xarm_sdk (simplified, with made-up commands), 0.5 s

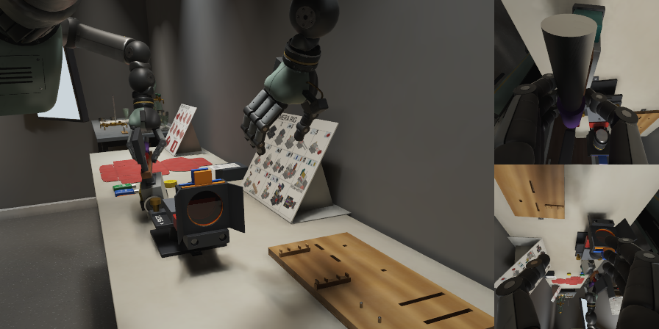R 456 -354 278, 0 47 -88, -100 0 0, 80, tips 0 -50 145, 23 48 147, 0 48 147, -23 48 146. L 384 224 160, -11 -27 -96, 92 -39 1, 19, tips 0 18 144, 23 -19 146, 0 -19 147, -23 -15 146. Base. Camera -4 -1038 406, 48 85 -21, 86 -50 -5
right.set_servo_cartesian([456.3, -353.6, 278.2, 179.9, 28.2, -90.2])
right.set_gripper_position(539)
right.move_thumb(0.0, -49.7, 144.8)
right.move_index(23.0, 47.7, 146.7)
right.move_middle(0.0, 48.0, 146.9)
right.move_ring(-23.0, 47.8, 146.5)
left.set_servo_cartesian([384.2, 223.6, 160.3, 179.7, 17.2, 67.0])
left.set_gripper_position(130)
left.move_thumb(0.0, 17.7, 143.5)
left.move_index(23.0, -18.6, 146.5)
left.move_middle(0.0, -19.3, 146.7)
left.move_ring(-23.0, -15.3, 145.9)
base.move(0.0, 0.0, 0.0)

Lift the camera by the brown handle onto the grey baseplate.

right.set_servo_cartesian([455.7, -354.0, 278.3, 179.9, 28.2, -90.2])
right.set_gripper_position(538)
right.move_thumb(0.0, -49.5, 144.7)
right.move_index(23.0, 47.7, 146.8)
right.move_middle(0.0, 48.3, 146.8)
right.move_ring(-23.0, 47.1, 146.8)
left.set_servo_cartesian([386.8, 225.0, 159.0, 180.0, 18.4, 66.9])
left.set_gripper_position(31)
left.move_thumb(0.0, -19.7, 119.2)
left.move_index(23.0, 5.9, 136.0)
left.move_middle(0.0, 4.7, 135.7)
left.move_ring(-23.0, 4.7, 135.9)
base.move(-0.1, 0.0, 0.0)
